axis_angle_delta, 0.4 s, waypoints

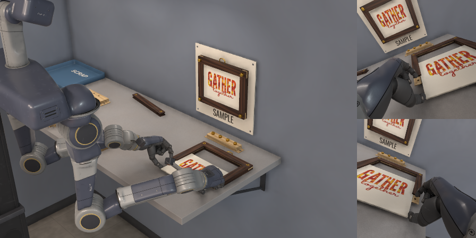R 504 -296 946, 35 31 -89, 94 -7 35, 27, tips 14 18 124, 15 76 125, 6 43 74, -10 40 66, -21 39 60. L 505 -70 949, 33 -30 -90, -94 -8 -32, 27, tips 15 -17 125, 15 -76 125, 6 -43 74, -10 -40 66, -21 -39 60. Base. Camera -545 -1316 1964, 59 66 -46, 73 -68 -3

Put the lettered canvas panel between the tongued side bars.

right position: 2.4 0.3 0.0; rotation: 0.98 0.06 -0.18 0.3; gripper: 2.7; thumb: 0.7 -0.1 0.0; index: 0.0 0.0 0.0; middle: 0.0 0.0 -0.1; ring: 0.0 0.0 0.0; little: 0.0 0.0 0.0
left position: 2.4 -0.2 0.0; rotation: -0.98 -0.08 0.16 0.4; gripper: 2.7; thumb: 0.7 0.0 0.0; index: 0.0 0.0 0.0; middle: 0.0 0.0 0.0; ring: 0.0 0.0 0.0; little: 0.0 0.0 0.0
base: 0.0 0.0 0.0
